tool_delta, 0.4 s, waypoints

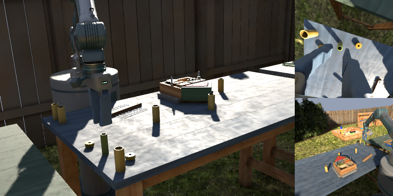R -161 321 915, 0 100 1, -55 -1 83, 33. Base. Camera 1191, -1 28 96, 100 5 0

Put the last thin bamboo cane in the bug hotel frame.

R497496550501500500500 B500500500
